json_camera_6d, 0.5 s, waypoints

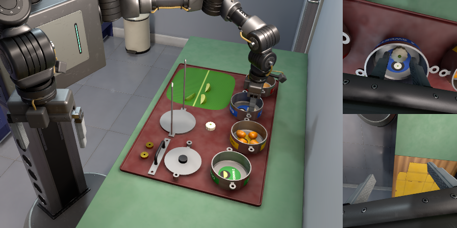R -246 57 715, 0 77 64, 100 -1 2, 110. L 313 -34 1319, -1 77 64, -34 60 -72, 43. Base. Camera 867, 1 -77 -64
{"right": {"position": [-0.246, 0.057, 0.715], "rotation": [-0.024, -0.642, 0.766, 1.000, -0.012, 0.022], "gripper": 0.110}, "left": {"position": [0.313, -0.034, 1.319], "rotation": [0.940, 0.224, -0.257, -0.341, 0.599, -0.725], "gripper": 0.043}, "base": [0.000, 0.000, 0.000]}

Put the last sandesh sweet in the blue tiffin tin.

{"right": {"position": [-0.247, 0.057, 0.715], "rotation": [-0.024, -0.642, 0.766, 1.000, -0.012, 0.021], "gripper": 0.110}, "left": {"position": [0.241, -0.048, 1.259], "rotation": [0.942, 0.221, -0.254, -0.336, 0.606, -0.721], "gripper": 0.051}, "base": [0.000, 0.000, 0.000]}
